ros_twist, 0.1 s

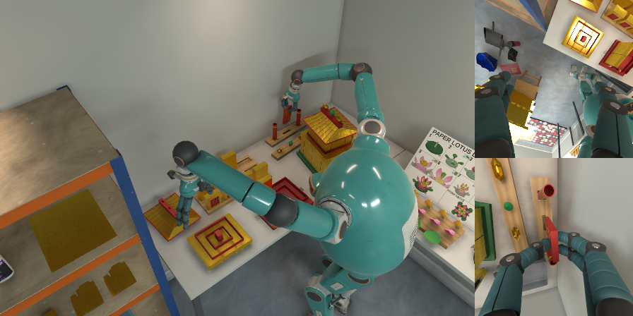R 543 -498 938, 25 -9 -97, 91 -32 26, 6, tips 0 -12 145, 12 10 146, -12 11 146. L 389 468 1275, 0 0 -100, 0 -100 0, 126, tips 0 75 145, 12 -74 147, -12 -74 147. Base. Camera -178 1034 2268, 40 -58 -71, -85 -53 -5

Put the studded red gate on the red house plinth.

right_twist: {linear: {x: -0.080, y: 0.143, z: 0.159}, angular: {x: 0.03, y: 0.07, z: 0.00}}
right_gripper: {position: 0.000}
right_thumb: {thumb_x: 0.000, thumb_y: 0.000, thumb_z: 0.000}
right_index: {index_x: 0.000, index_y: 0.000, index_z: 0.000}
right_middle: {middle_x: 0.000, middle_y: 0.000, middle_z: 0.000}
left_twist: {linear: {x: 0.000, y: 0.000, z: 0.000}, angular: {x: 0.00, y: 0.00, z: 0.00}}
left_gripper: {position: 0.126}
left_thumb: {thumb_x: 0.000, thumb_y: 0.000, thumb_z: 0.000}
left_index: {index_x: 0.000, index_y: 0.000, index_z: 0.000}
left_middle: {middle_x: 0.000, middle_y: 0.000, middle_z: 0.000}
cmd_vel: {linear: {x: 0.000, y: 0.000}, angular: {z: 0.00}}
